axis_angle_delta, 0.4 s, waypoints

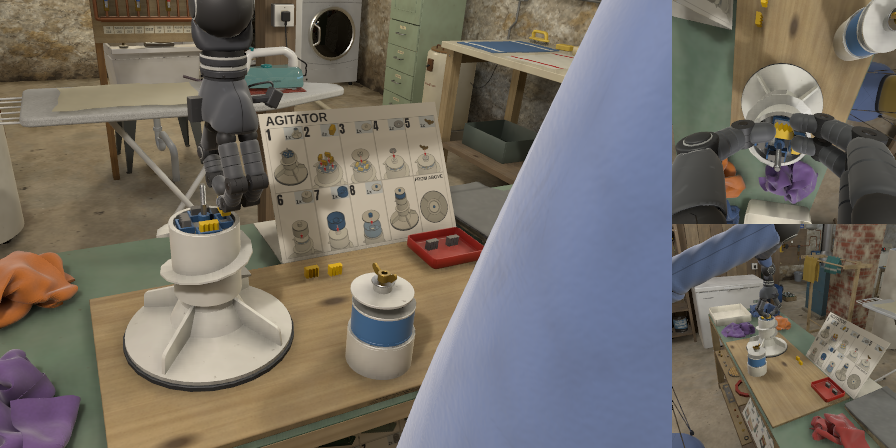R 725 -144 239, 1 0 -100, -99 11 -1, 16, tips 0 -21 159, 15 16 159, -15 20 161. Camera 64 217 576, 68 -58 -44, -63 -77 5

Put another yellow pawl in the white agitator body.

position: 0.0 0.0 -0.5; rotation: 0.73 -0.57 -0.38 0.3; gripper: 0.1; thumb: 0.0 0.3 -0.2; index: 0.0 0.0 0.0; middle: 0.0 -0.5 -0.2
